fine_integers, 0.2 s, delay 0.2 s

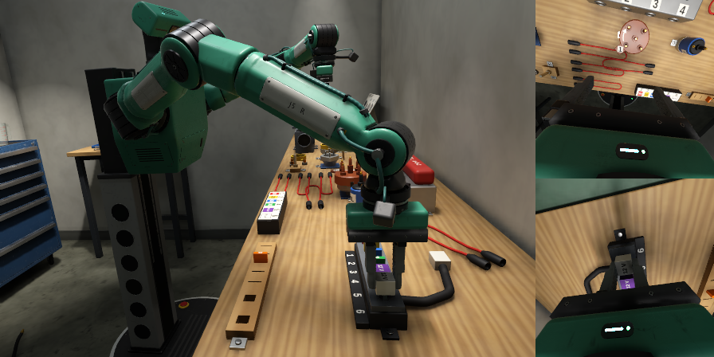R 667 -634 69, 0 0 -100, -100 -1 0, 27. L 587 21 297, 0 0 -100, 0 -100 0, 110. Base. Camera 581 -1149 377, -16 95 -26, 99 15 -7
66708,-63395,6933,-22299,22115,-67,2663,58654,2142,29703,31414,3,-2,11000,0,0,0

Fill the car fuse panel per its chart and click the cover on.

66745,-63684,8702,-22283,22115,90,0,59060,1748,29559,31443,4,-54,11000,42,-9,11
